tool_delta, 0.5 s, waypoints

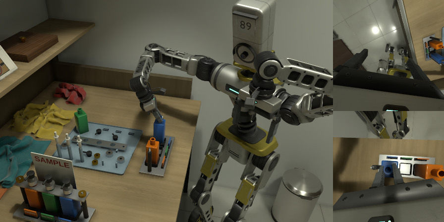R -4 809 1162, 47 88 3, 8 0 -100, 22. L 276 534 724, 0 100 0, -67 0 74, 110. Base. Camera 977, 2 55 83, 100 -4 0

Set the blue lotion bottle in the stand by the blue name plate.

R494500511500500500497 L500500500 B500500500
